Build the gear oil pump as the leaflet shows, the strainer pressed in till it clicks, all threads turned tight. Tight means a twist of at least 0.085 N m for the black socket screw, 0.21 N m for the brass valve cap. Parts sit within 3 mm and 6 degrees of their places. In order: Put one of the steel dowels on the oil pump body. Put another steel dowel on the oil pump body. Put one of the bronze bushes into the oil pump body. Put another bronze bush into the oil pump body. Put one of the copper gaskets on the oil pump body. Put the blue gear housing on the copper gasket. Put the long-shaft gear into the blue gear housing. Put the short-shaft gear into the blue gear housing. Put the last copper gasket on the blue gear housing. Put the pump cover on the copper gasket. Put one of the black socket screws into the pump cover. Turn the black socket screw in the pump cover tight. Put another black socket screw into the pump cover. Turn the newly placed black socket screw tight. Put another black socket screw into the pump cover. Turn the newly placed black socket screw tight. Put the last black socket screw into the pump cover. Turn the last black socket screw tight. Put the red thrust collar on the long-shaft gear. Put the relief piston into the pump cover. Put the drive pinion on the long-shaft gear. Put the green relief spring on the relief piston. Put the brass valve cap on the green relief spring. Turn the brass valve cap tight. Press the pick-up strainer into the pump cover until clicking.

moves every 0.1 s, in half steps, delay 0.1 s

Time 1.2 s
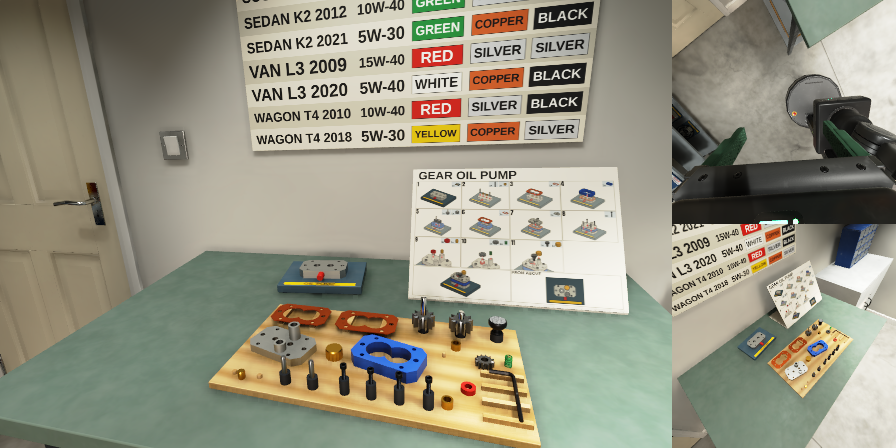C516 R301525364500600500576500435110e330463276

hold
R502496500
R502484500e500484500
R500468500e500466500
R500456498e500456500
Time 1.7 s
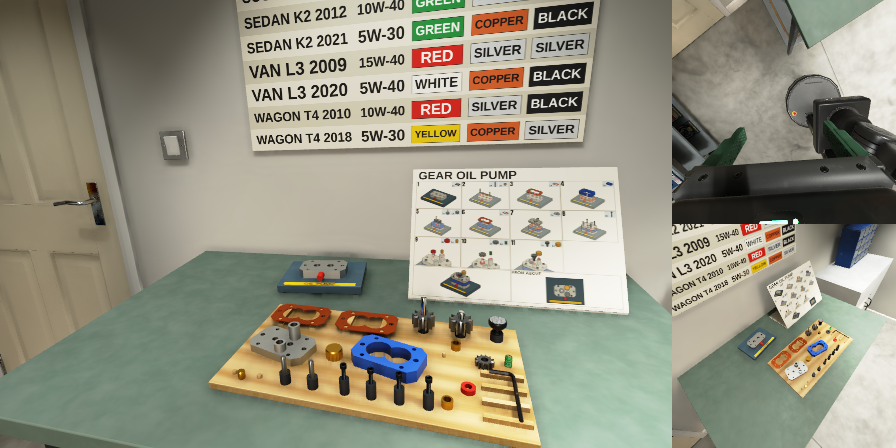C516 R301523364500600500576500435110e330462276

R502448498e500456500
R502448500e500458500
R502456500e500460500
R500462500e500460500
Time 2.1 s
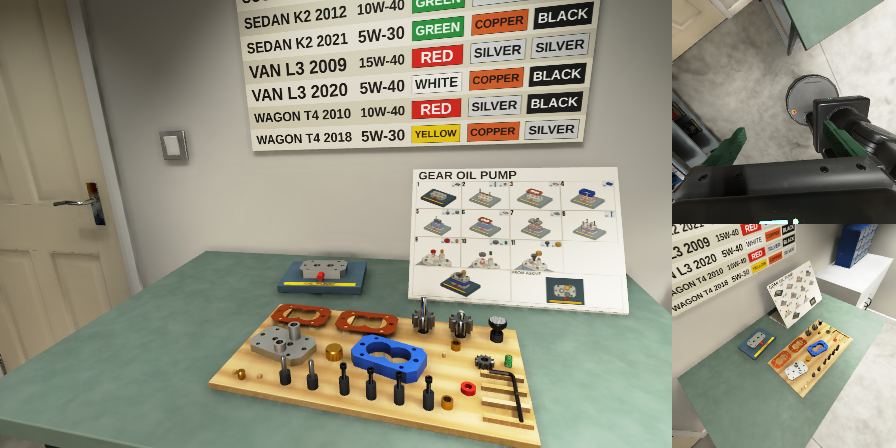C516 R301512364500600500576500435110e330452276

R500460500e500460500
R502460500e500460500
R502460498e500460500
R502462498e500460500
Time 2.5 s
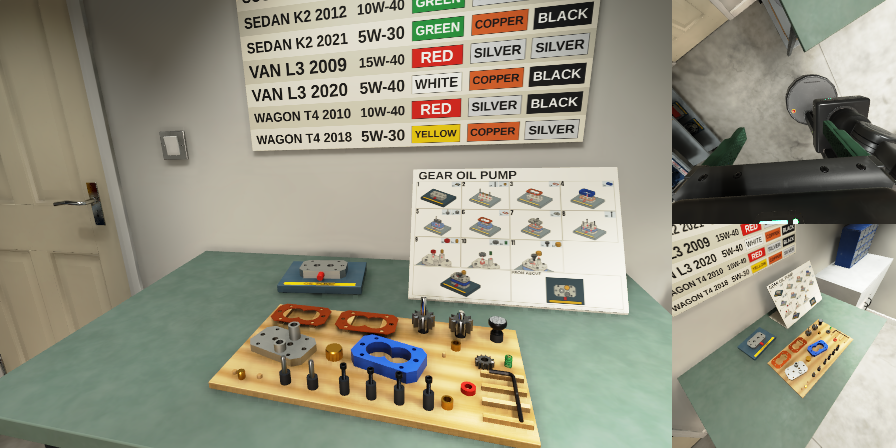C516 R301503364500600500576500435110e330444276

R500470500e500460500
Re500474500
hold
R502500498
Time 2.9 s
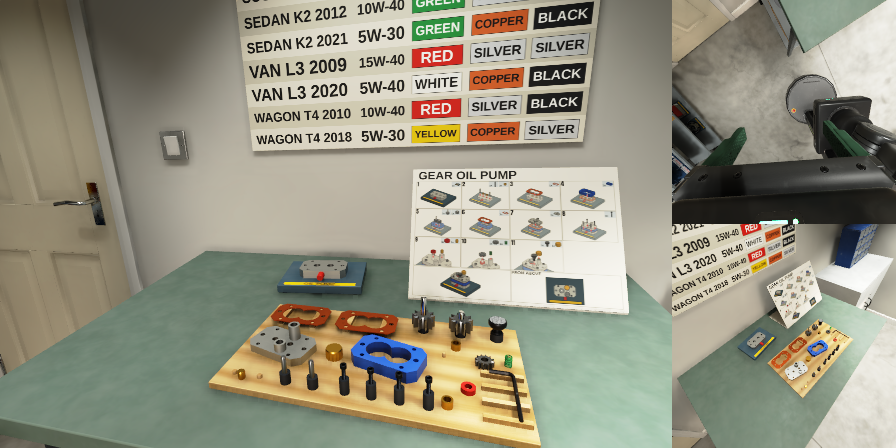C516 R301499364500600500576500435110e330436276

hold
hold
hold
B502497502
B507491506
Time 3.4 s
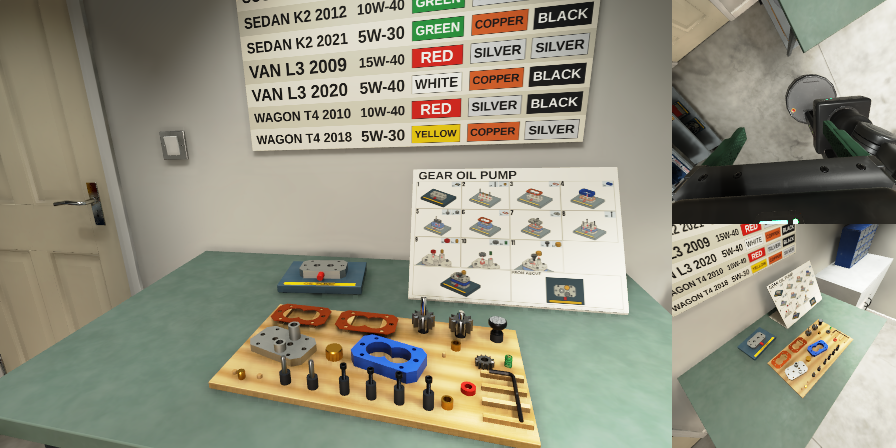C516 R301499364500600500576500435110e330436276

B512484511
B518477516
B523471520
B527465524
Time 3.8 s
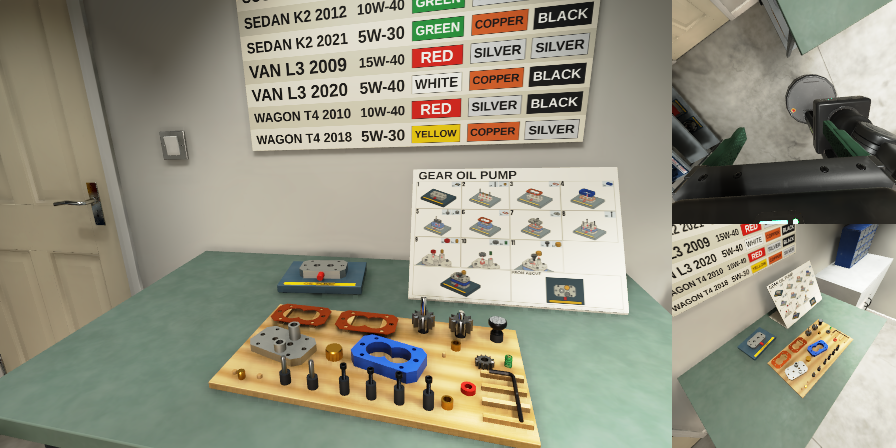C516 R306499362500600500578500437110e338436276

B531460528
B535455532
B539452534
B541449536
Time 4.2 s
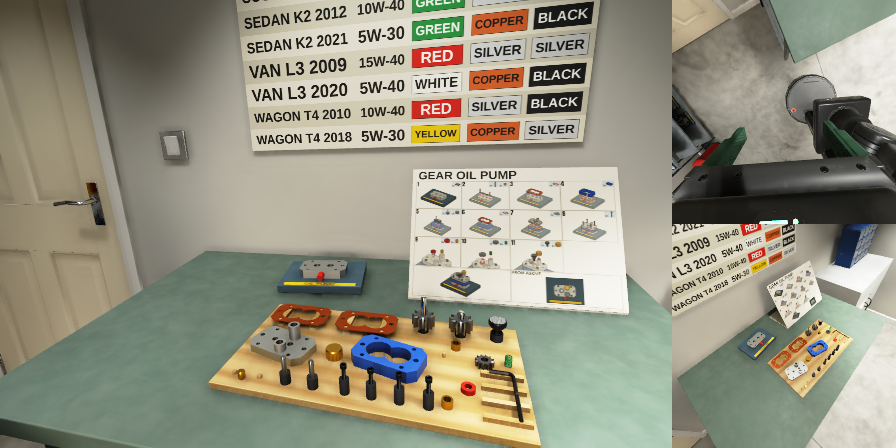C516 R320499361500600500582500443110e359436277

B543447538
B544446539
B544445539
B543445538
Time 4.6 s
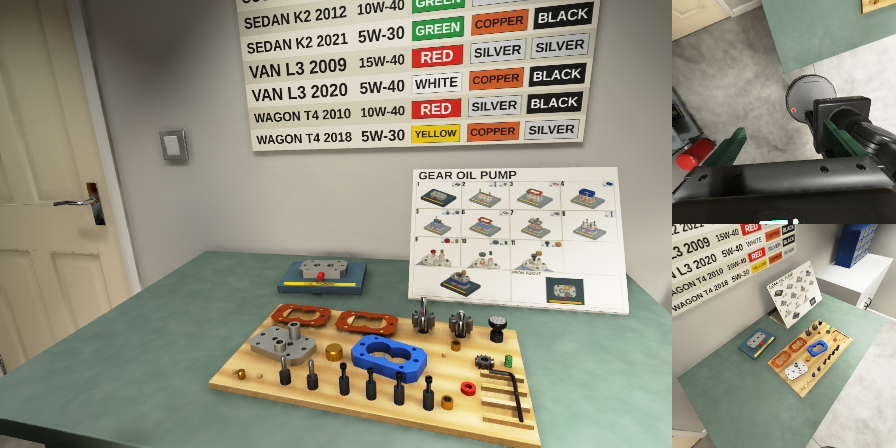C516 R340499360500600500588500453110e388436282

B542447538
B541449536
B539452534
B535456531
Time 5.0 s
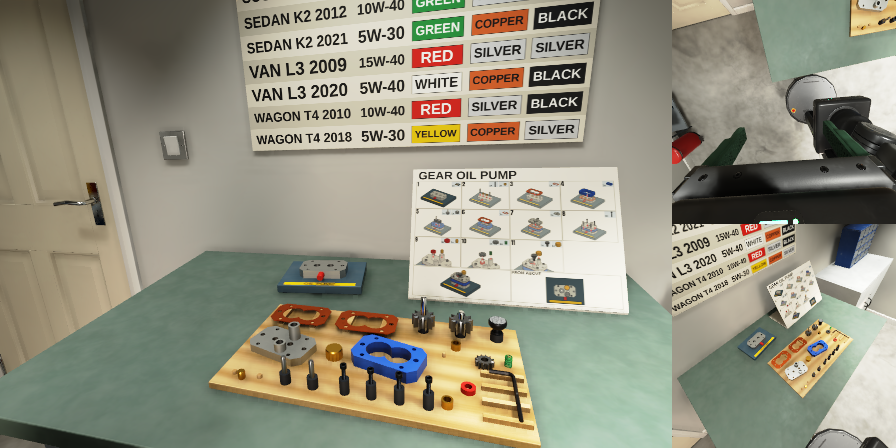C516 R359498362500600500593500464110e416436289

B531460528
B527465525
B523471521
B518477516
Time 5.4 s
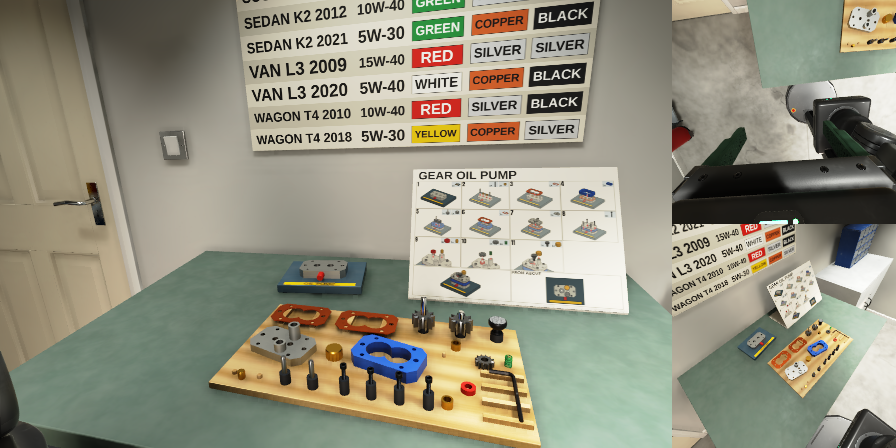C516 R374499365500600500596500472110e437436297

B512484511
B507491506
hold
hold
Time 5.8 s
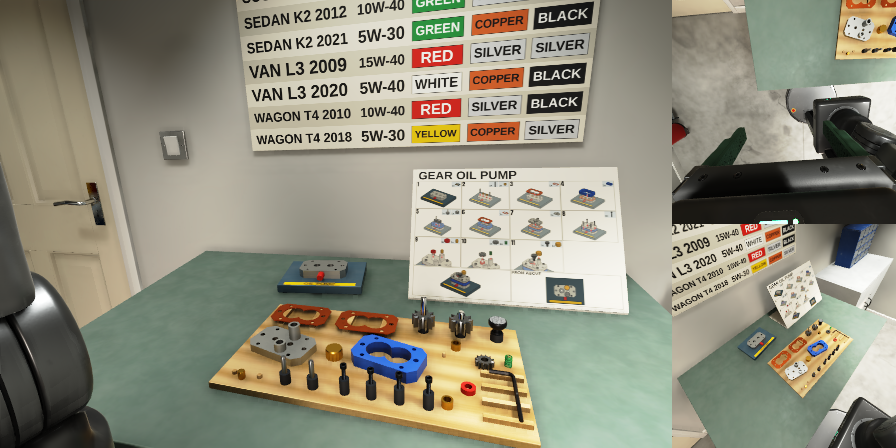C516 R380498367500600500597500475110e445436301

hold
hold
hold
R521508506500500500460
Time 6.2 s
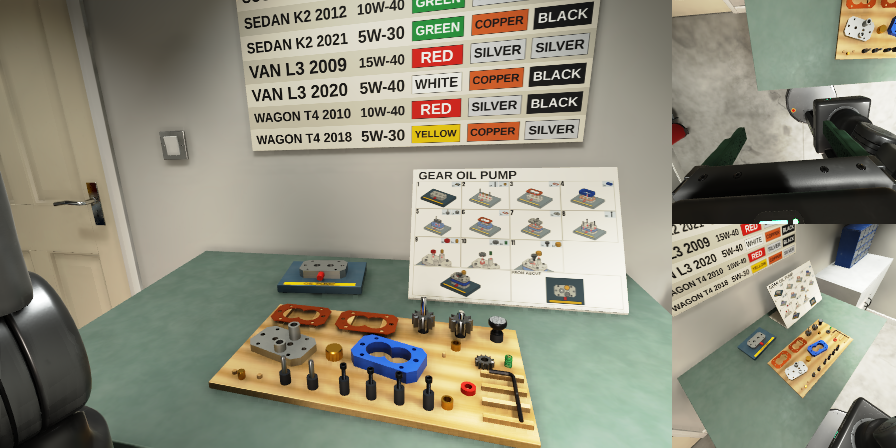C516 R380499367500600500597500475110e445436302

R543516513500500500460
R566524521500502500460
R582530527
R592534528500500500460
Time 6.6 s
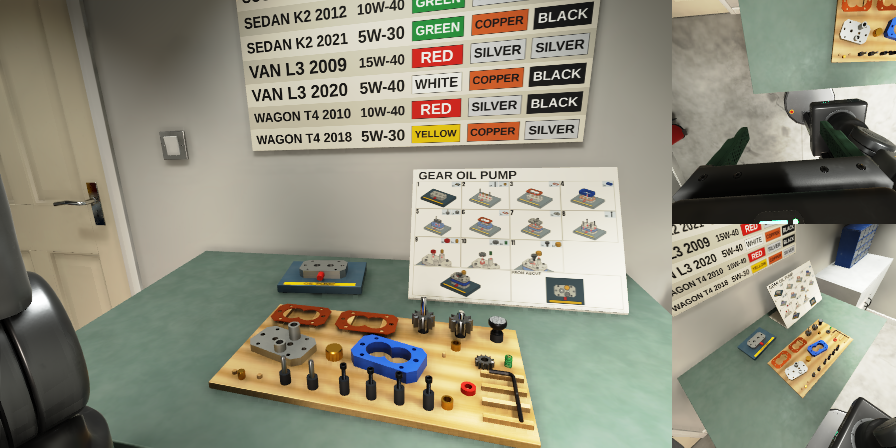C516 R388502370500600500597500475091e447436299

R594536528500500500460
R595536530502502498473
R595536532502502498500
R593536530
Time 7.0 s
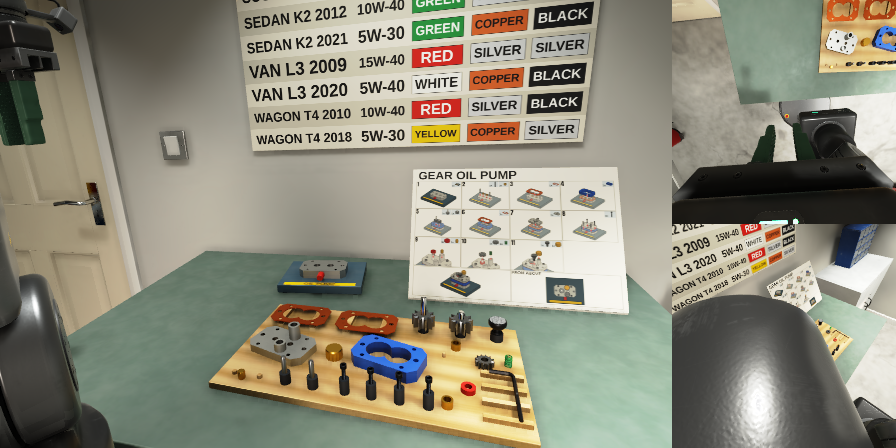C516 R408510376499600500597501474024e447437293

R593536530
R595536530500502498500
R595536532
R595536530
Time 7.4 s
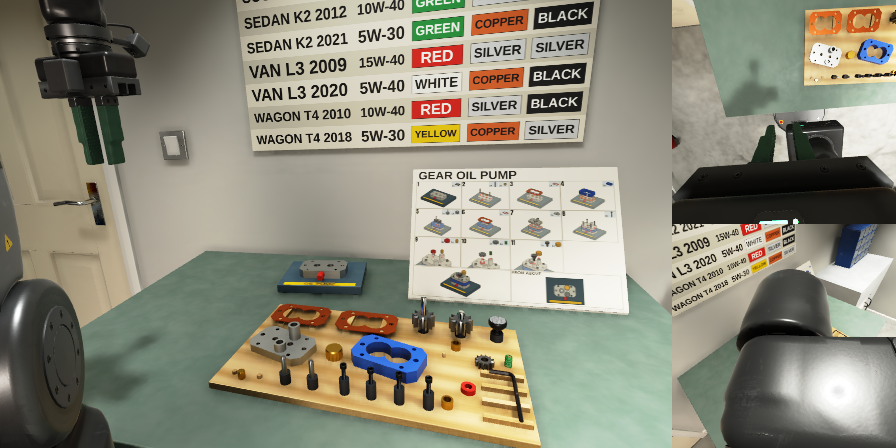C516 R428517382499600500596501473024e441436294

R595536530500502498500
R595536530
R593536532
R593536532
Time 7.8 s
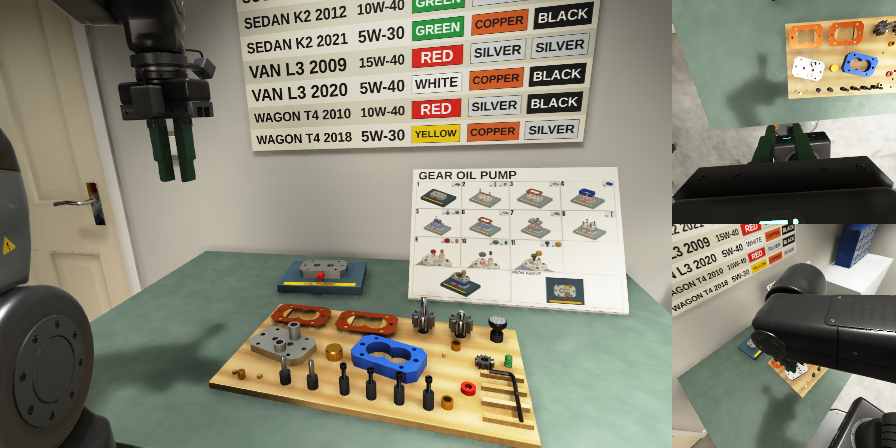C516 R448525388499600500596501472024e437436303

R595536530500502498500
R595536530
R595536530
R593538530
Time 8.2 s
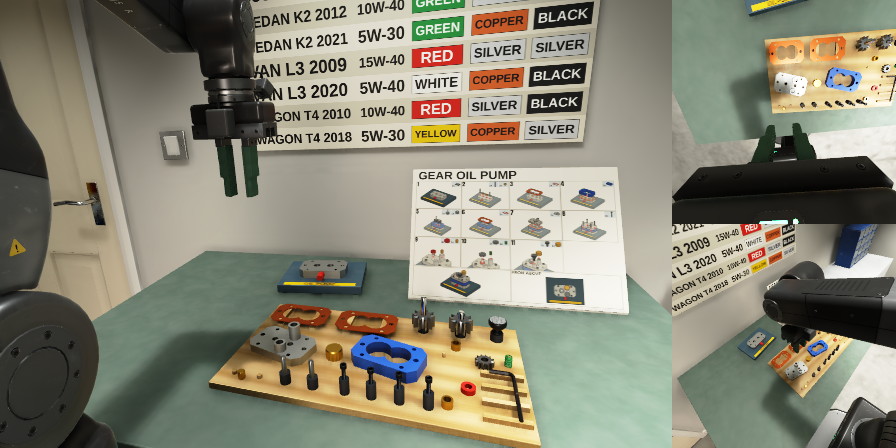C516 R468533395499600499596501471024e438436317

R593536532502502498500
R589534530
R580530525
R560524518
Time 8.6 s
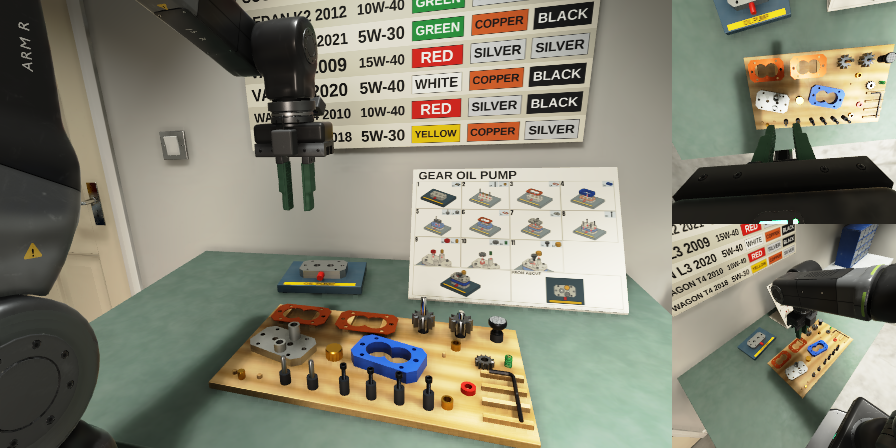C516 R488541401499600500595501470024e446439332

R541516514
R519506506
hold
hold
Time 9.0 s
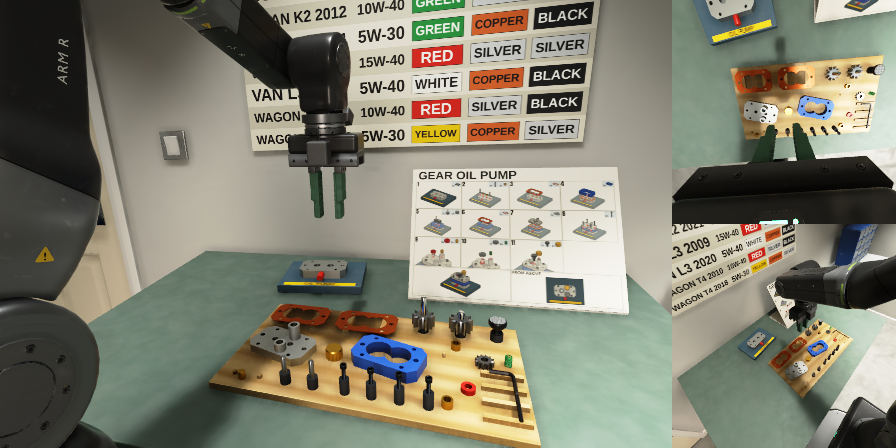C516 R498545404499600500595501470024e451441339

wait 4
R498498498
hold
hold
R488514485
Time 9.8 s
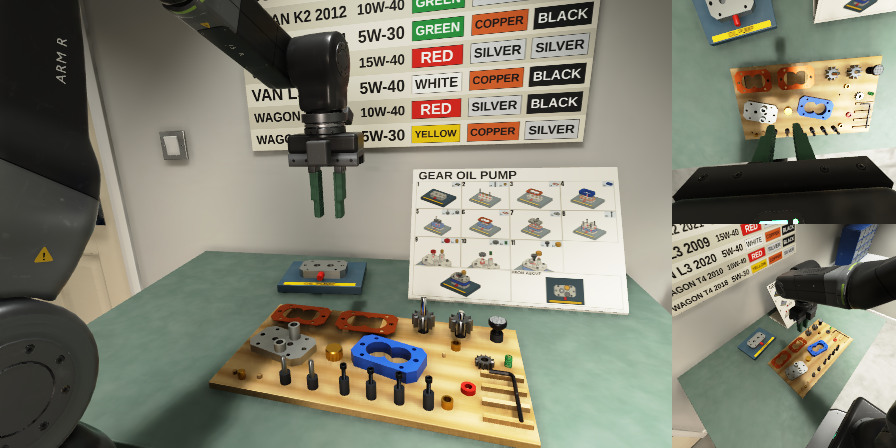C516 R498545404500600500595500470024e451441339

R475530467
R463546452500502500500
R454560441
R451566434
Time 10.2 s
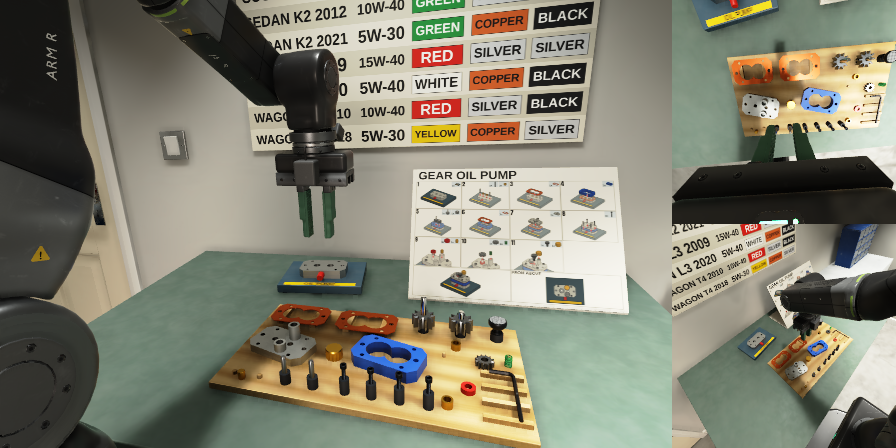C516 R492553397500600500595500469024e449440336

R451568432
R452574437
R458580445
R468590458
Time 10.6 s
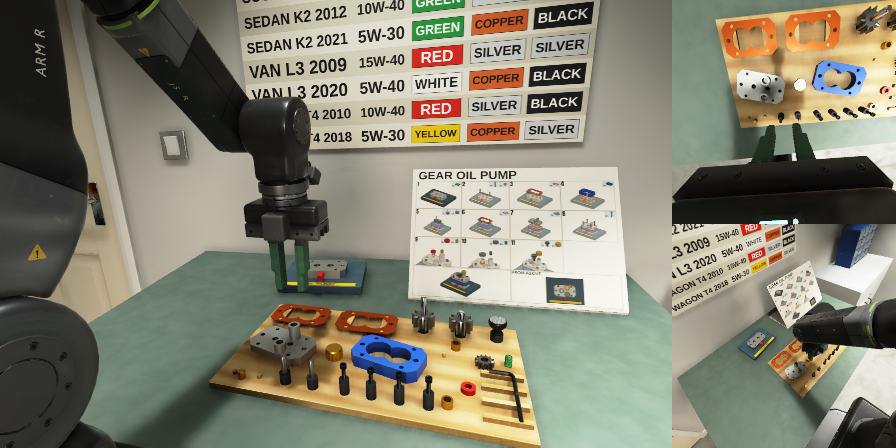C516 R482569383500600500595500469024e447439334

R479596472
R488588485
R495572493
R498552498
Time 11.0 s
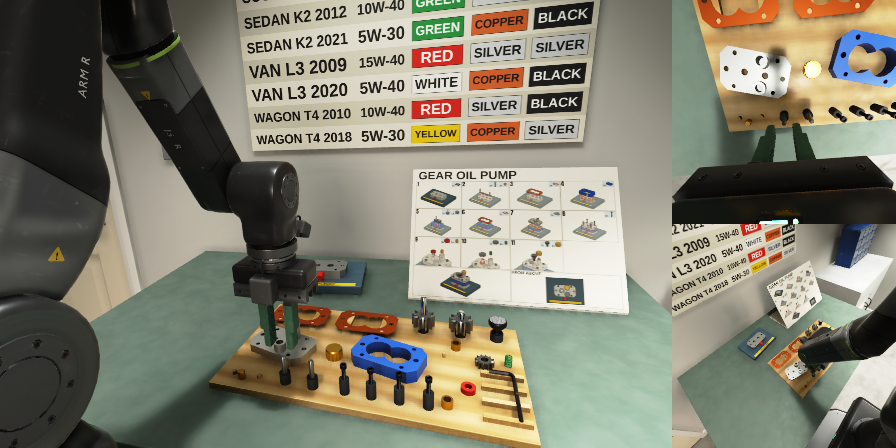C516 R478588378499600500595500469024e451444348

R500534498
R500516498
hold
hold
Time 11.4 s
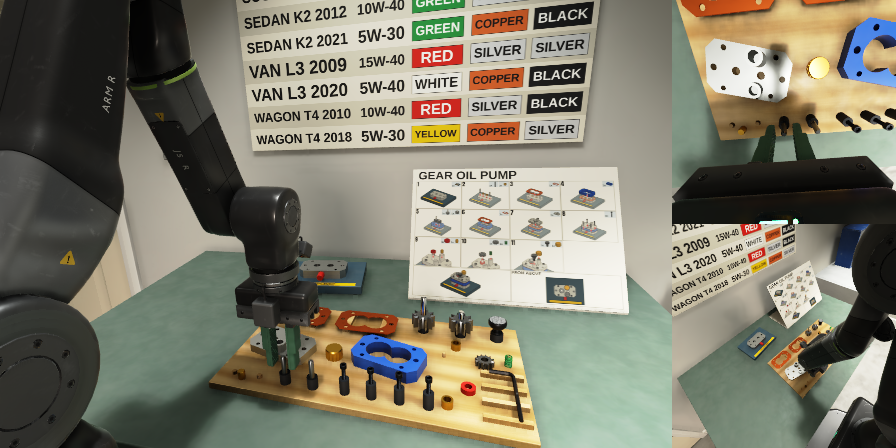C516 R478595378499600500595501469024e454449357

R498498498500500498476
hold
hold
hold
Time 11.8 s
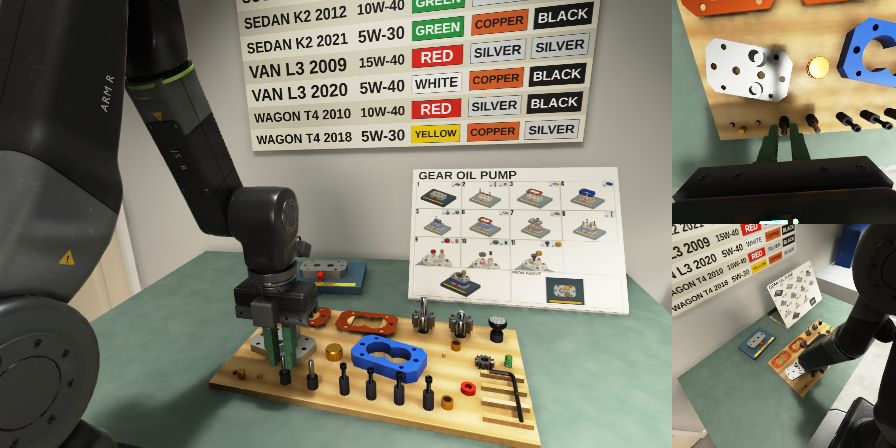C516 R478595378500600500595500469007e453449357

hold
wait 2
R500476498
R500450500
R502426504
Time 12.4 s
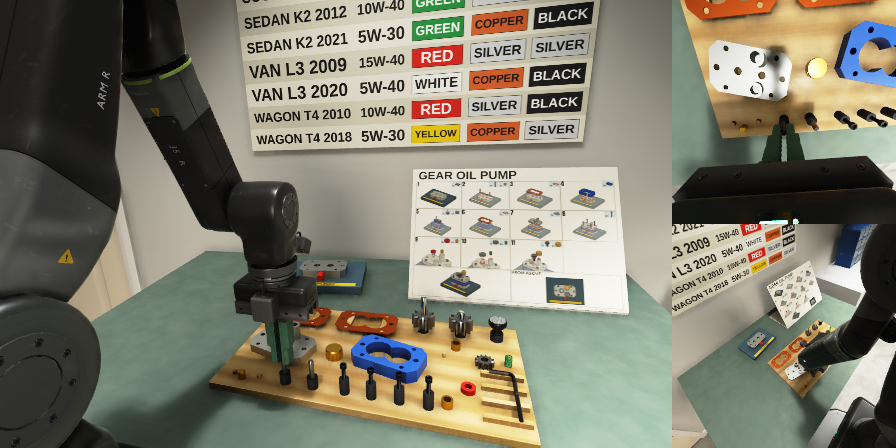C516 R478591378500600500595500469007e453448355

R503412514
R510418543500498500500
R517438570
R524468593498496500500
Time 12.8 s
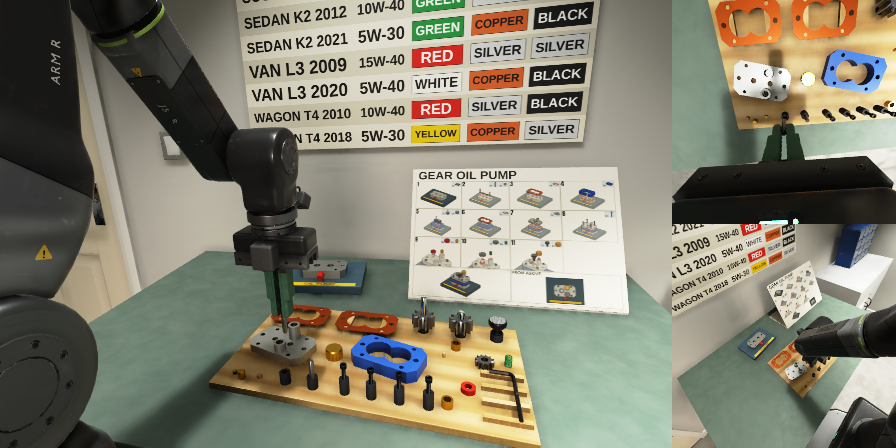C516 R479574384500600500595500470007e447441340

R526490601500494500500
R527500603
R527500603502496500500
R525500603502494500500
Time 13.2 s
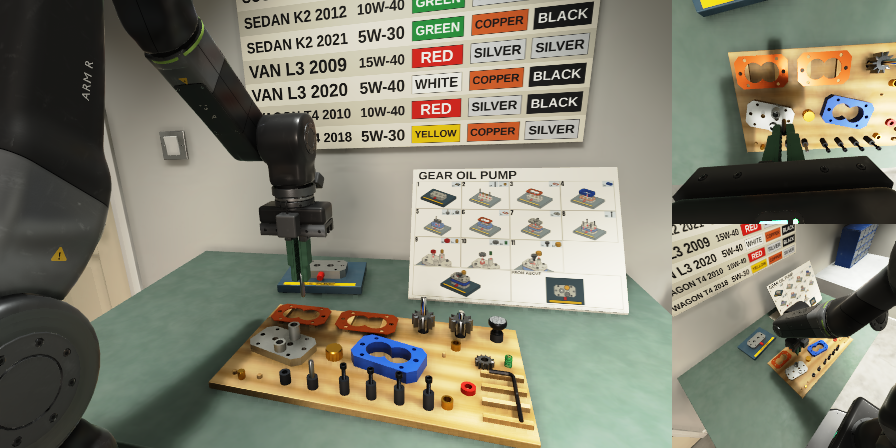C516 R485572406500600500596500473007e450445350

R525502603500494500500
R526502601500496500500
R526500601502496500500
R526498601502496498500
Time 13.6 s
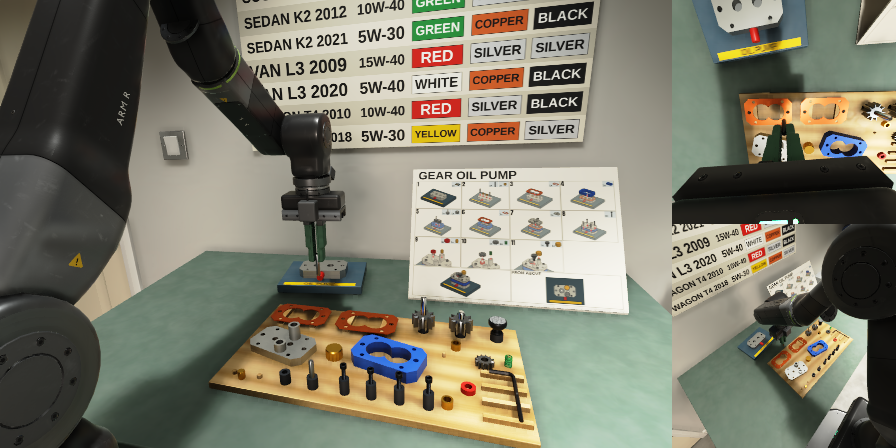C516 R491572429500600499597500477007e454454365

R526500601502494498500
R526500601502494500500
R526500601502496500500
R526502601500496500500
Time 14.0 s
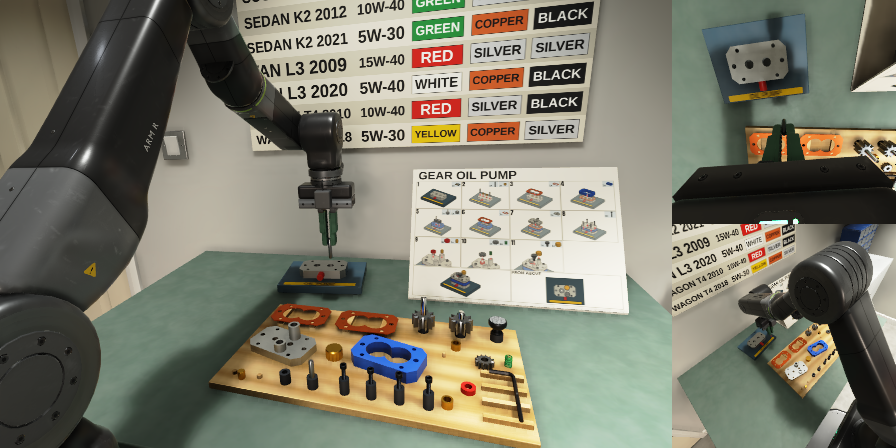C516 R497572451500600500598500480007e458465379

R524508597500496500500
R520532581502496500500
R516552558
R509552531502498498500
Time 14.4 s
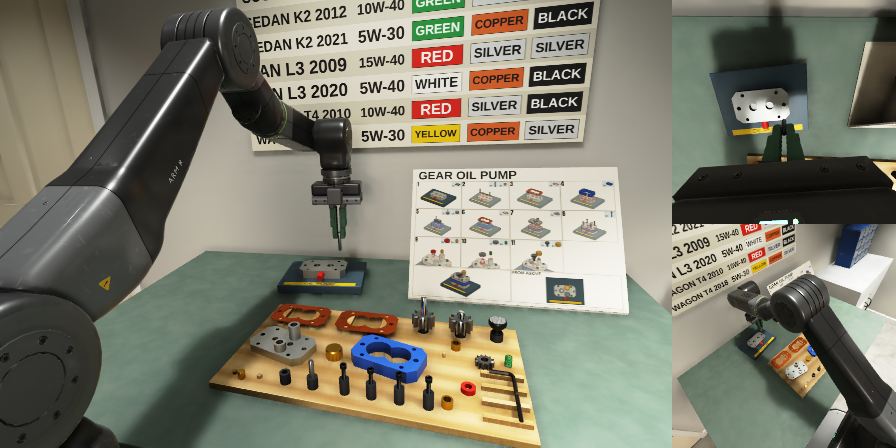C516 R502577471500600499599500483007e462482393

R501540508
R498520498
R498506498
hold
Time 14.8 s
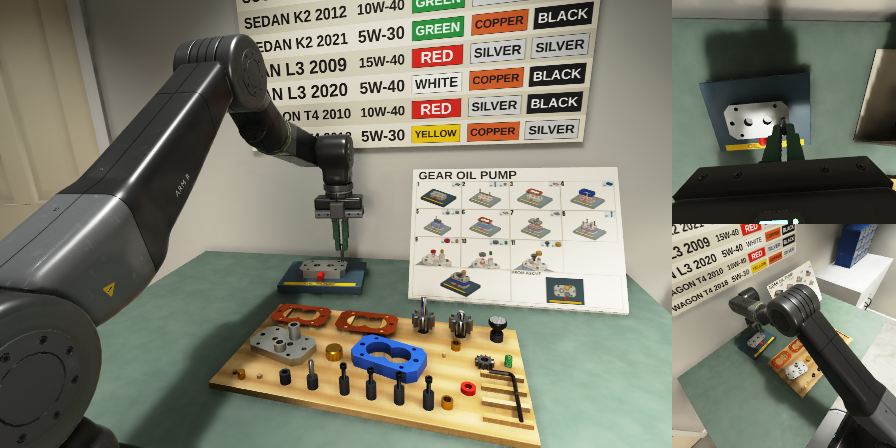C516 R503585473501600500599499484007e463489397

hold
R498506498
R498514496500500502500
R498518496
R500514498
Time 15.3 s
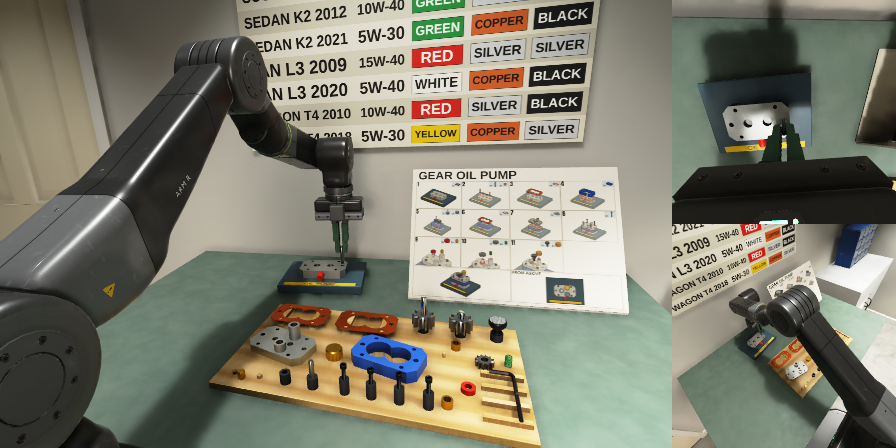C516 R502586473500600500599500484007e463490398

R500514498
R500514500
R500508500
hold
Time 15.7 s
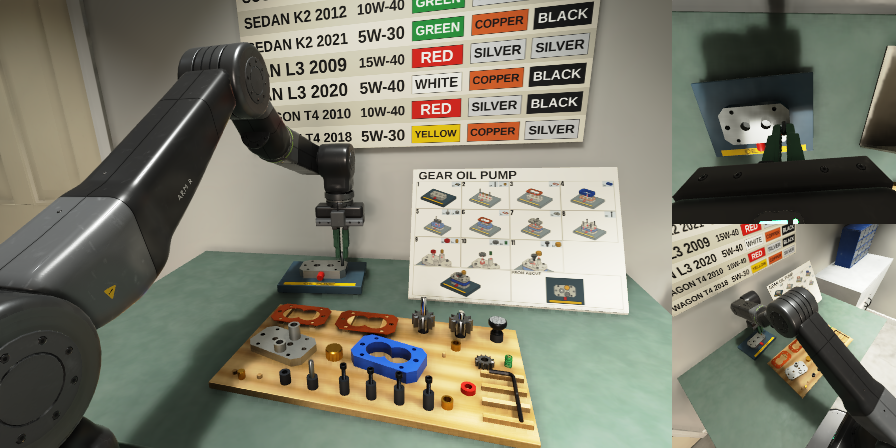C516 R502590473499600499599501484007e464492399

hold
R500500498502500500514
hold
hold
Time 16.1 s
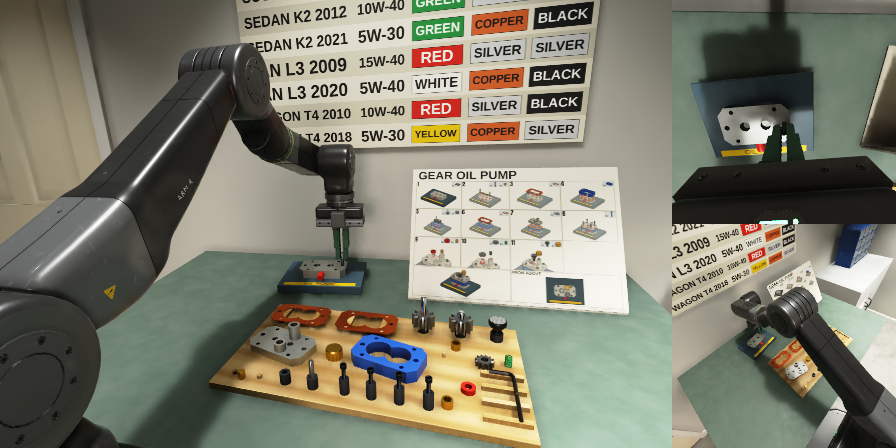C516 R502590473499600500599501484007e464492399

hold
R498500500
R498498498
hold
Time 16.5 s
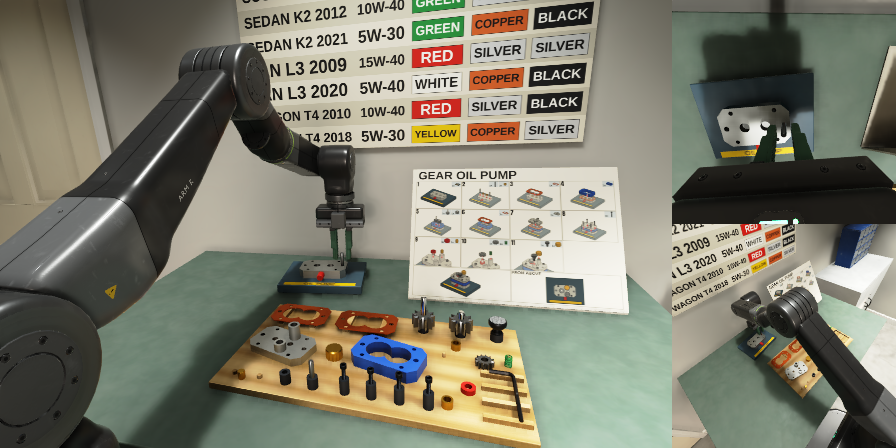C516 R502590473499600500599501484021e464492399

hold
hold
R498476498500500500504
R498452498
R499426492
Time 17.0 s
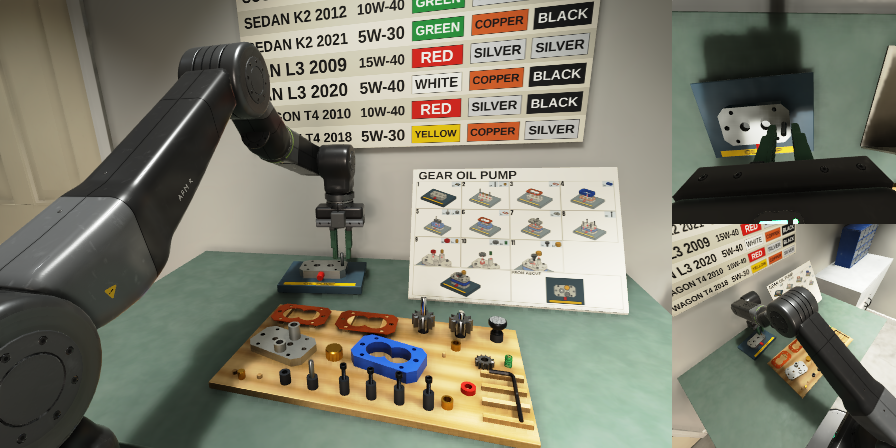C516 R502589473499600500599501484021e463491398

R496414479
R493422451500502500500
R488446422500504500500
R486476404500504500500
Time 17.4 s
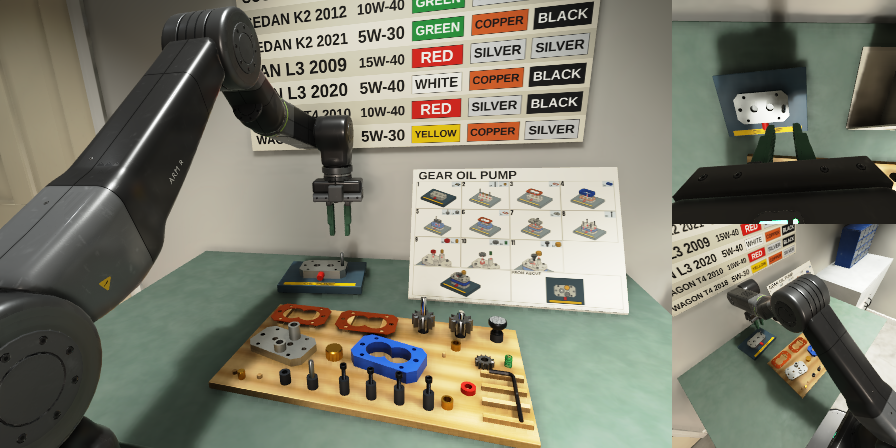C516 R502573468499600500599501483025e462480391

R485498396498504500500
R485508394498506500500
R485510396
R485510396500504500500
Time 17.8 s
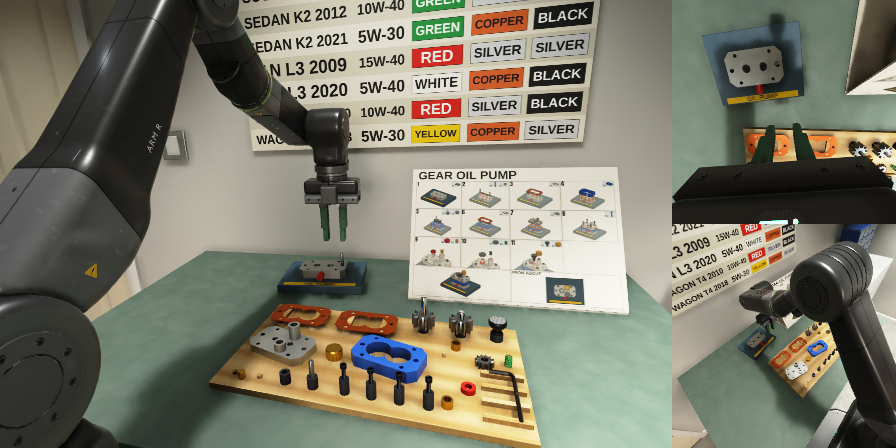C516 R499571447500600500598500480025e459464377

R485510396500504500500
R485508394498506500500
R485510394498506500500
R485510396
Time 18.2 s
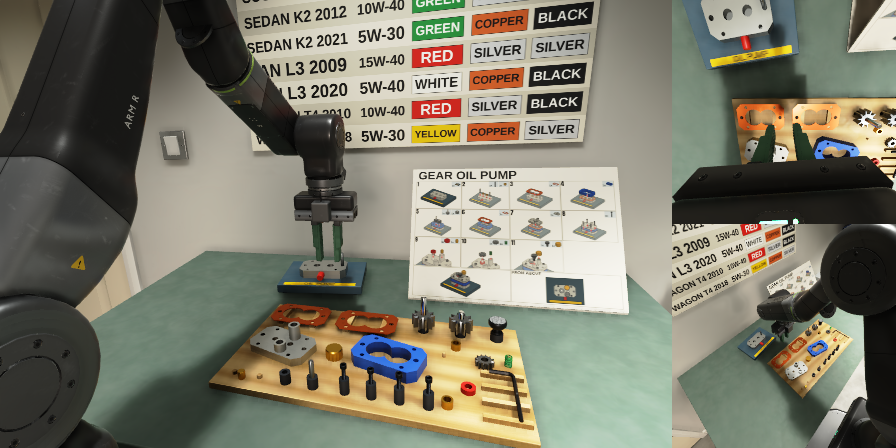C516 R496573424500600500597500476025e457454365

R485510396500504500500
R485508396500506500500
R483510396
R483510396498504500500
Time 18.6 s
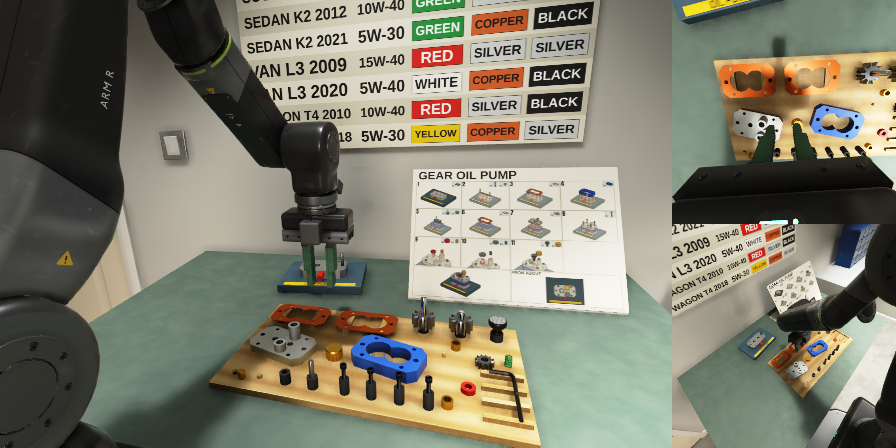C516 R492576402500600501596500473025e455447353

R485514396498504500500
R488532408500504500500
R488552424500504500500
R493562455
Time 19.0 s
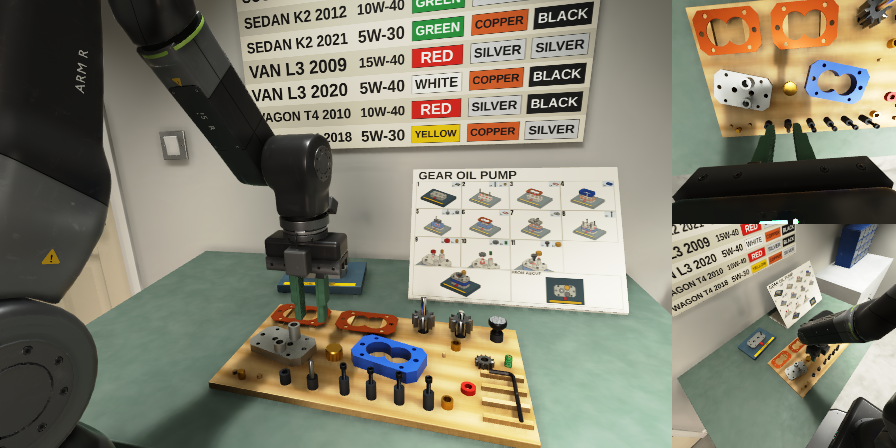C516 R489580380500600501595500470025e454444345

R498562482
R498550496
R498532498
R498514498
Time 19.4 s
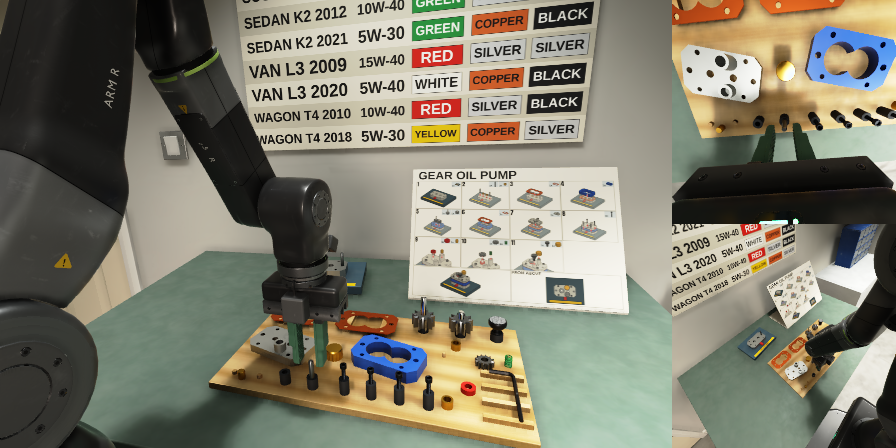C516 R488593374500600500595500469025e460449354

hold
hold
R500500500500500500476
hold
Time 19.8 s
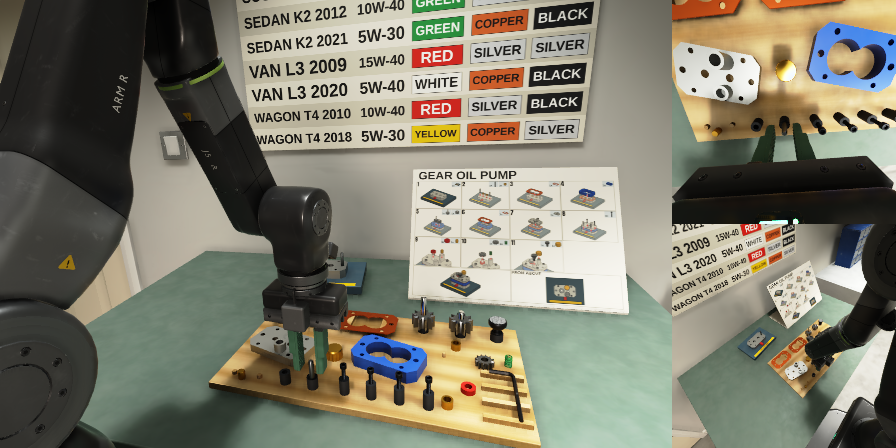C516 R488595374500600500595500469025e461450355

R500500498
hold
hold
hold
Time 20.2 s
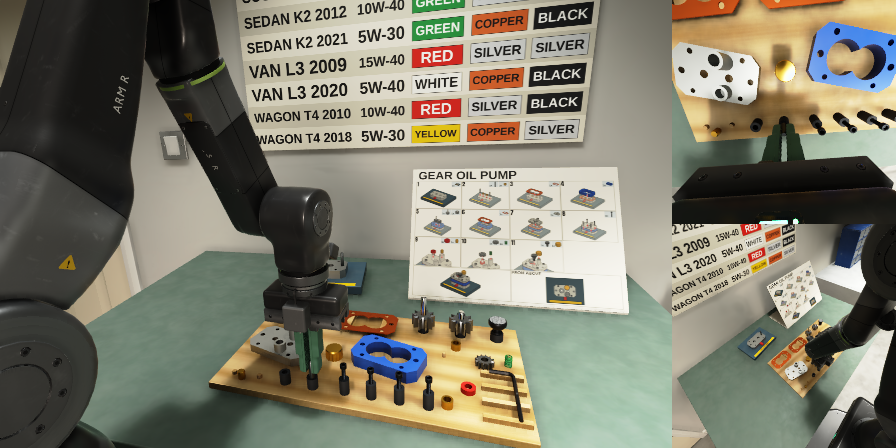C516 R489595374500600500595500469007e461450356

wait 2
R498476500
R498448500
R499422506
R498410520
R495420550498498500500
